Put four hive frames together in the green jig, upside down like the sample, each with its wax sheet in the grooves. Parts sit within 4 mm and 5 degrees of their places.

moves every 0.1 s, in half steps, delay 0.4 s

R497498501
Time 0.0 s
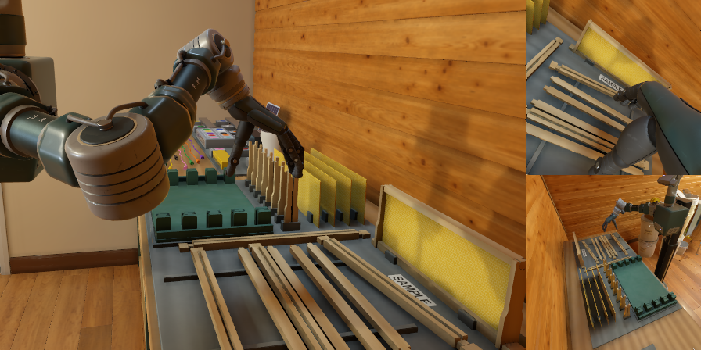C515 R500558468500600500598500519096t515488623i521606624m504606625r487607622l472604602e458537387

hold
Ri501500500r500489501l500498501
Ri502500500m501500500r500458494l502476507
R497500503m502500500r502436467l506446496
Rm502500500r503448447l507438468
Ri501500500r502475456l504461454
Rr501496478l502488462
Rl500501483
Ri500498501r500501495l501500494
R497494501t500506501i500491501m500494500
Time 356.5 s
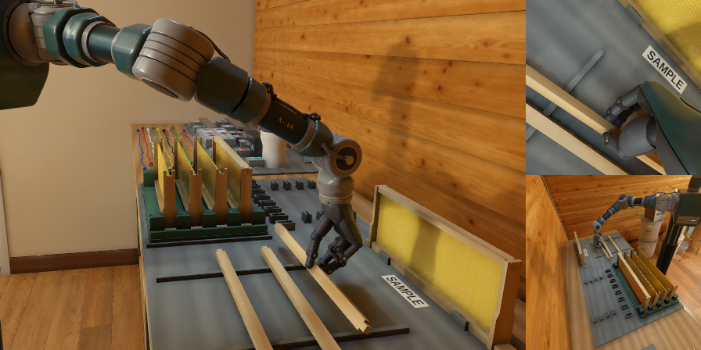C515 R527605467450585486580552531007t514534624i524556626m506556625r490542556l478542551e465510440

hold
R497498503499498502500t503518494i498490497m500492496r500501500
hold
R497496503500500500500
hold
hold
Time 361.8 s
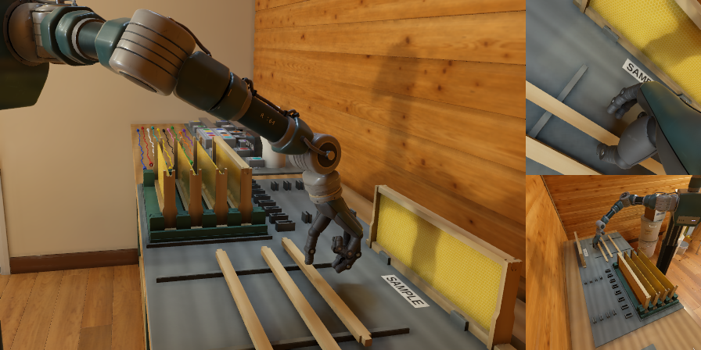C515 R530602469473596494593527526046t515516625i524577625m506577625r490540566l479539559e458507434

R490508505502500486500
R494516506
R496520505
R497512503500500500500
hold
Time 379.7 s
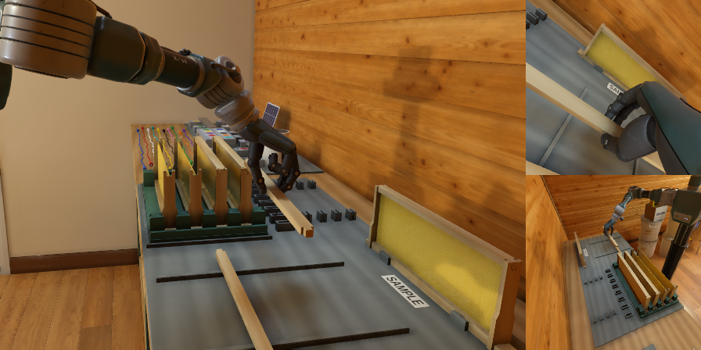C515 R503568478501600500597499525015t515531624i524561625m506561625r490541557l478541551e436501402

R445498598
R444502597t502521492i499490496m500489495
R444502597t502520493m499490495
R446502596t502518494i499491497m499491496e542496599
R446502596i499492497e536494604
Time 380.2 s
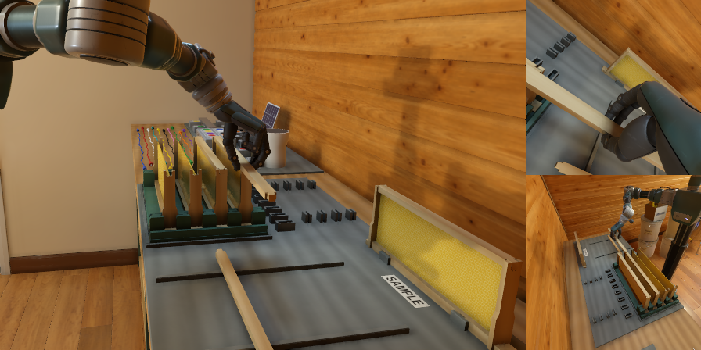C515 R489564503501600500597499526014t515532624i523561625m506561625r490543556l478542551e450497417

R444502597
R444502597
R444502597t501520493i498491497e514508607
R446502596t502521492i498490497m500489495e506504607
R444502596t502522492e499506609
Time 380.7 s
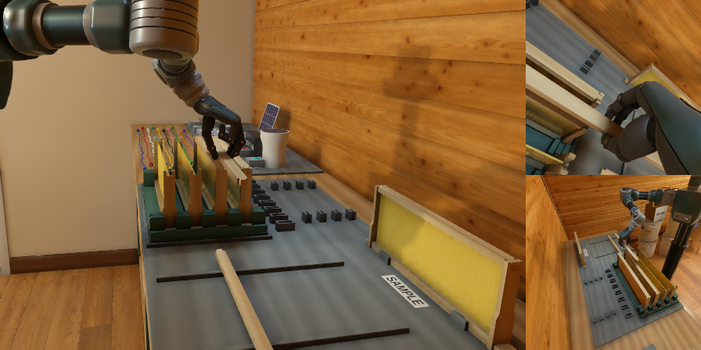C515 R476565529501600500597499526015t515531624i524561625m506561625r490543556l478542551e462496443

R444500596t502523492i498489497m499488495e491508606
R444502596502498501500i498489496e484506602
R447504592
R455500580t502521493i499490496m500489495
R461504561500500500500t502519494i499491497m500490496
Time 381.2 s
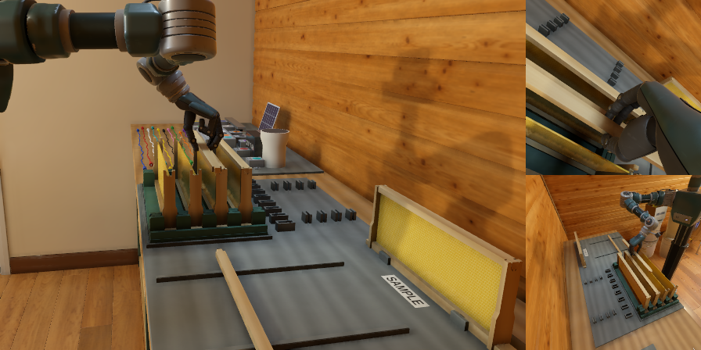C515 R462566555501600499597499526014t515531624i524561625m507561625r490543556l478542551e465498473

R476508536
R488512519t501519494m500491496
R496510505t501518494i499492497
Rt501517494
Ri499493498
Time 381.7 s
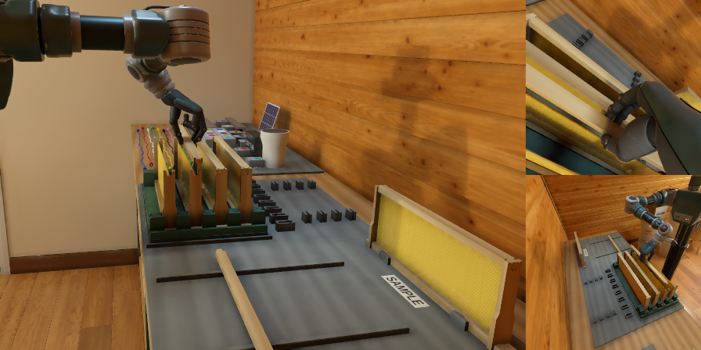C515 R450567577501600499596500527014t515531624i524561625m506561625r490543556l478542551e460501497

hold
Rt502520493i498491497m499490495
R497500501498502499500t502521493
R497502503497504497500t502520493
R497504503495504496500t502521493m499489495
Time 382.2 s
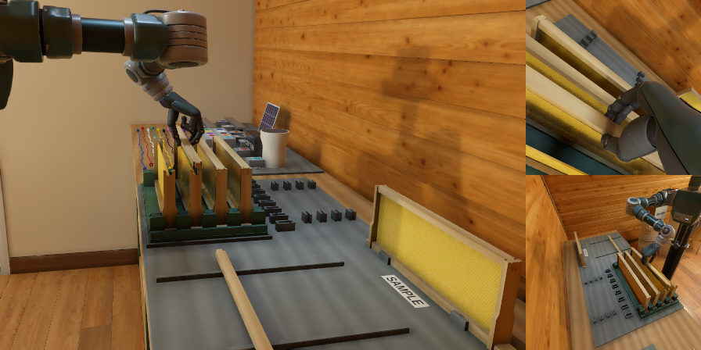C515 R449569579501600500596500527015t515531624i524561625m507561625r490543556l478542551e459502499

R497506501495504496500
R497510501t502522492i499490497
R497512501
R498508499t502521492
R498502499
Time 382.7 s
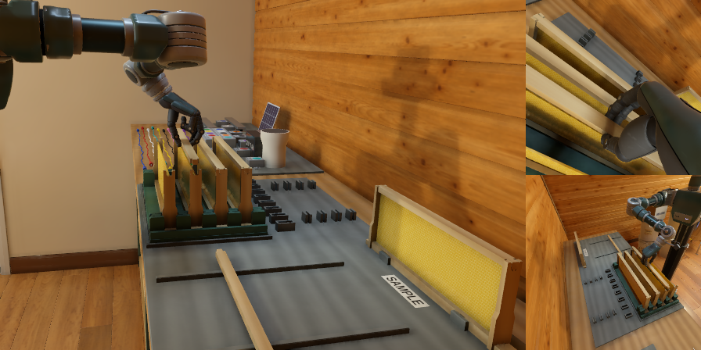C515 R449569579502600498597499525014t515531624i523561625m507561625r490543556l478542551e458502501

Rt502520493i498491497
hold
hold
hold
R497500501503498499500t502519494i499491497m499490496e500496500
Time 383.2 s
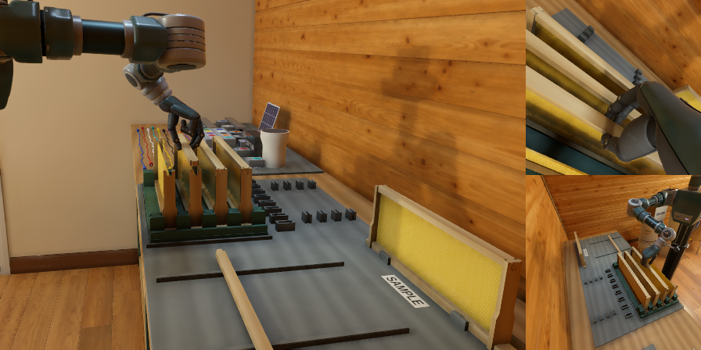C515 R449571579503600497597498524014t515531624i524561625m507561625r490543556l478542551e458504502

R497500501505498497500e501496498
hold
hold
Rt501518494i499492497
R496500501
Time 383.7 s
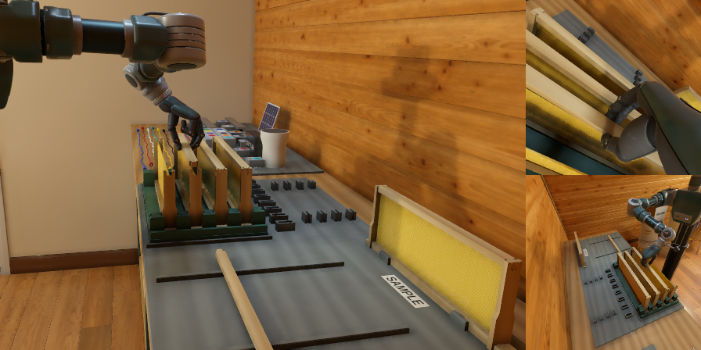C515 R449572580503600498597497525015t515531624i523561625m506561625r490543556l478542551e458503502

Rt501517495m499491496
Rt501518494
Rt502519493m500490495
R497500501499498502500
R497500501497498503500t502520493i499491497
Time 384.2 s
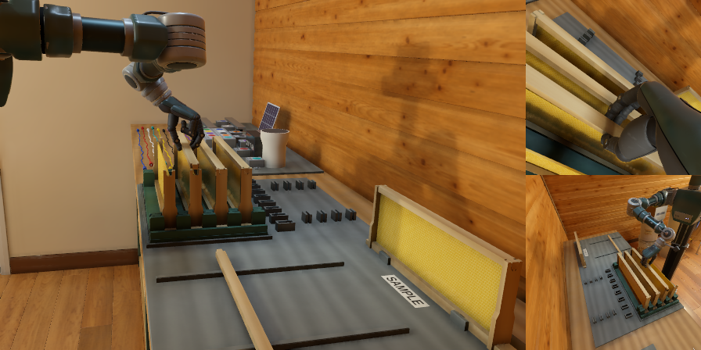C515 R449572580504600499597497525015t515531624i523561625m506561625r490543556l478542551e458503502

R500500500497498503500t502522492i498490497m499488495
R498502499t502524491i498489496m498488494
R498506499
R496506501t502523491
R497504501
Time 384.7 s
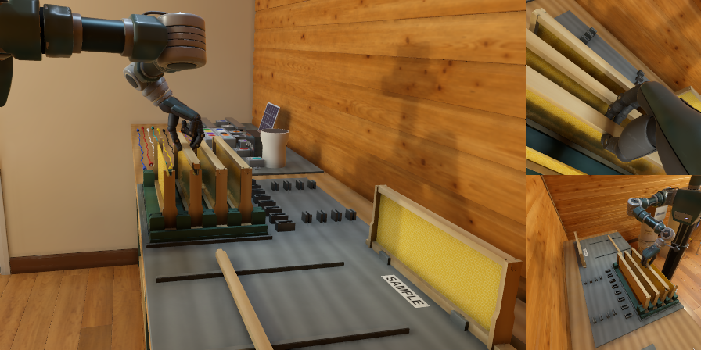C515 R449572580502600498597498526014t515531624i524561625m507561625r490543556l478542551e458503501

R497502501
hold
hold
hold
hold
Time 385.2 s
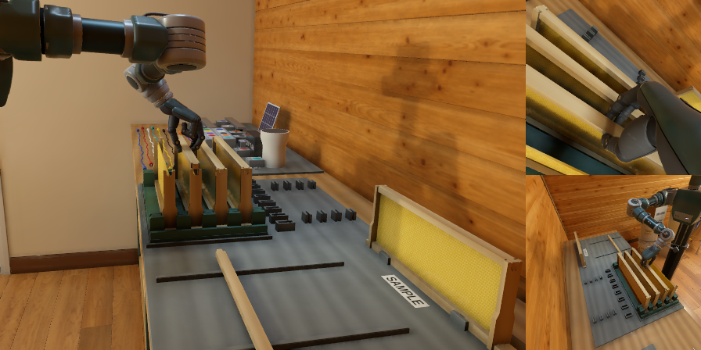C515 R449573580502600497597499526014t514531624i523561625m505561625r490543556l478542551e458504501

hold
R498500499
R498502499502500501500
R498504499
R498504499502500501500
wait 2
R496500501
hold
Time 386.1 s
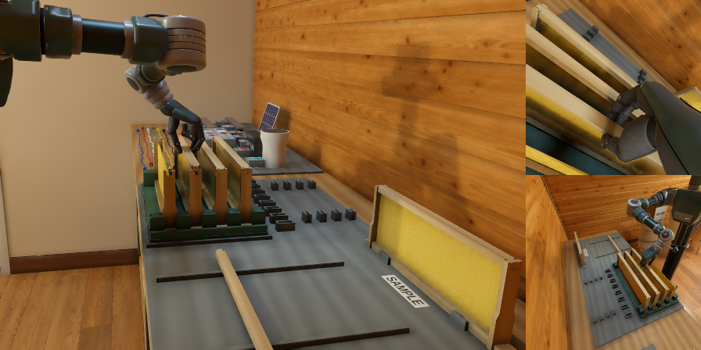C515 R449574580501600498597499526014t514531624i523561625m505561625r490543556l478542551e458504501

hold
hold
R497502501
R497504501
R497504501
R496504499
R496502499
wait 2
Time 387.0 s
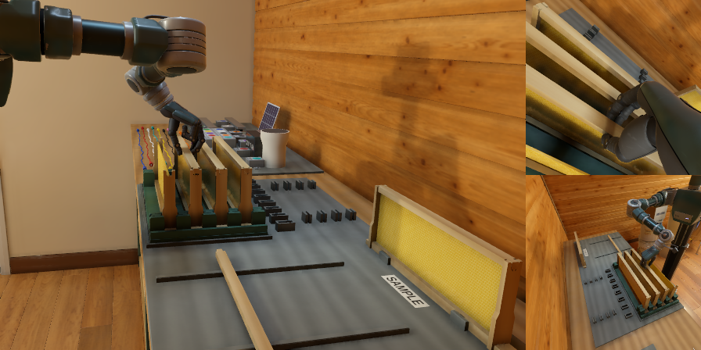C515 R449575580501600499597499526014t514531624i523561625m505561625r490543556l478542551e458505501

R497500501500498500500t501512497i499494499m500494498
Rt499500500i500499500m500499500
Rt500499500i500501500m500501500
Rt500499500i500502500m500502500
Rt500499500i500503500m500503500
Rt500498500i500503500m500503500
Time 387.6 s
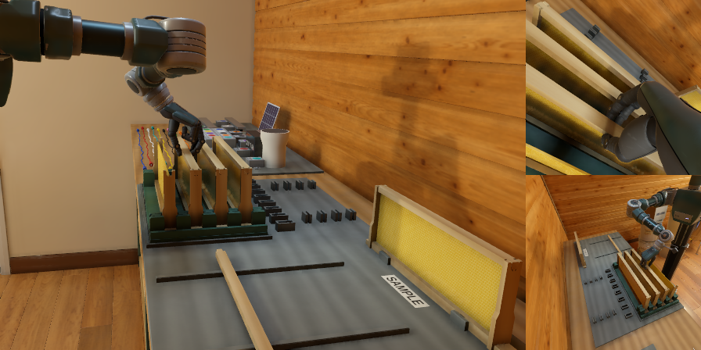C515 R449575580501600499596499527015t514531624i523561625m505561625r490543556l478542551e458505500

Rt501492500i500509500m500509500r500499504l500499501
Rt501488500i500513500m500513500l501498505
Rm501511500r500498507l500499504
Rl500499503
Rr500500503l500500502
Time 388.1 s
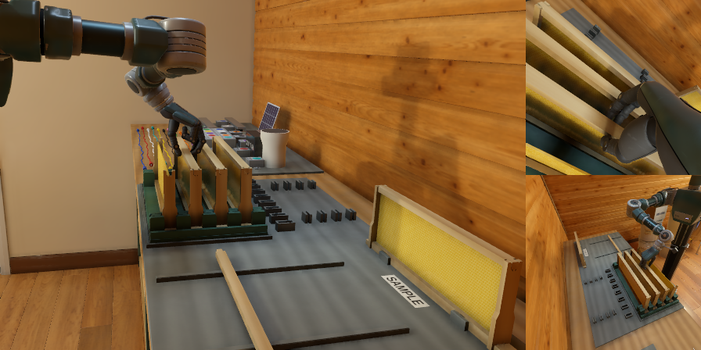C515 R449576580501600499596499527022t514528624i523565625m505565625r490543556l478542551e458505500

Rr500500502
Rr500500502l500500502
hold
Rr500500502l500500502
Rr500499501
Rl501500501
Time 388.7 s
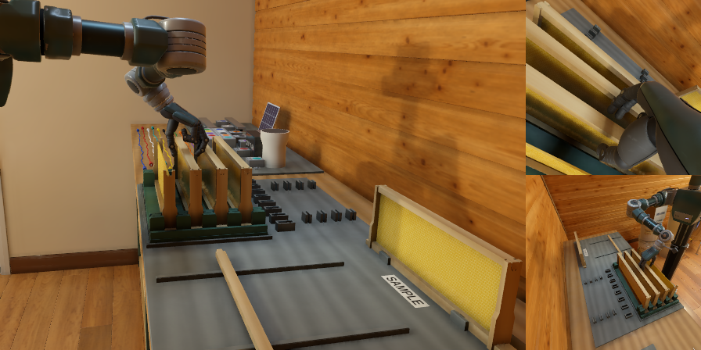C515 R449576580501600499596499527045t515516624i523577625m506577625r490541564l478540557e458505500

hold
R497494501l501499501
R496484501
R497472495
R502460488
R510462470e515472467
R517474447e522476446
R524484424e525482422
